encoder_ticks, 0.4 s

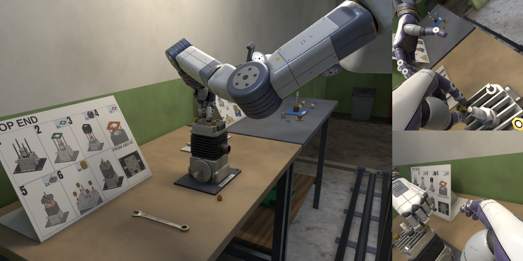R joints 8 52 -23 112 85 -37 29, 490 -161 252, -8 82 -57, 100 9 0, 96, tips 15 -20 119, 21 114 120, 4 115 121, -13 115 118, -28 112 97. L joints 51 13 -50 76 78 -86 -63, 524 -19 213, 1 0 -100, 34 94 0, 0, tips 8 -38 125, 24 -56 126, 6 -45 69, -10 -41 62, -22 -41 57. Torso joints 901. Base. Camera 269 975 469, 26 -92 -29, -96 -28 0
2141,2643,1789,3318,3011,1625,2380,96,15,-20,119,21,114,120,4,115,121,-13,115,118,-28,112,97,2623,2192,1474,2917,2933,1068,1334,0,8,-38,125,24,-56,126,6,-45,69,-10,-41,62,-22,-41,57,901,0,0,2048

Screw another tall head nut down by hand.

2141,2643,1789,3318,3011,1625,2381,96,16,-21,119,21,114,119,4,115,121,-13,115,117,-28,112,97,2623,2191,1473,2917,2933,1068,1333,4,9,-33,124,23,-63,126,6,-45,68,-10,-41,63,-21,-41,57,901,0,0,2048
